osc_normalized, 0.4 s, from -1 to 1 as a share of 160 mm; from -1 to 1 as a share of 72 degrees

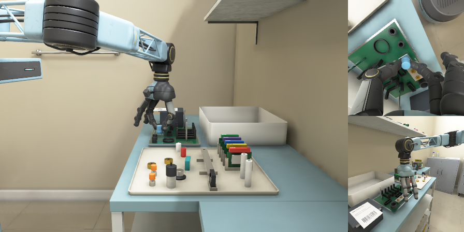R 644 242 59, -4 3 -100, -88 47 5, 18, tips 0 -22 176, 30 96 176, 0 19 178, -30 96 176. Camera 830 -856 321, -12 97 -20, 99 12 0

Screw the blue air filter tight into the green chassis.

[0.005, -0.003, 0.004, -0.003, 0.000, -0.494, 0.96, 0.000, 0.000, 0.000, 0.000, 0.000, 0.000, 0.000, 0.000, 0.000, 0.000, 0.000, 0.000]
